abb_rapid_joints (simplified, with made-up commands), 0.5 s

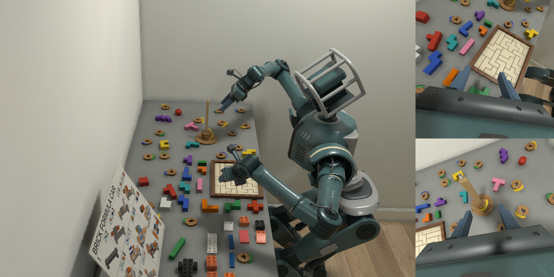R joints 131 66 -98 127 -95 87 66, 435 -260 170, 63 -5 -77, -9 -100 0, 59. L joints 83 78 -62 114 -59 71 -32, 418 234 115, 24 -66 -71, -94 -34 0, 62. Torso joints 164. Base. Camera 525 1710 1135, -1 -87 -50, -100 -1 3
T_ROB_R: MoveAbsJ [131.1,65.6,-98.0,127.4,-94.8,87.2,66.1], v10, fine, tool0;
T_ROB_R: g_MoveTo 58.6;
T_ROB_L: MoveAbsJ [83.2,77.9,-62.1,114.4,-58.6,71.4,-32.4], v10, fine, tool0;
T_ROB_L: g_MoveTo 61.5;
Set_torso [163.9];
Set_base [0.0,0.0,0.0];

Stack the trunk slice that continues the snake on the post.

T_ROB_R: MoveAbsJ [121.8,79.7,-101.3,121.6,-106.5,73.9,48.8], v300, fine, tool0;
T_ROB_L: MoveAbsJ [83.2,77.8,-62.1,114.5,-58.7,71.4,-32.4], v10, fine, tool0;
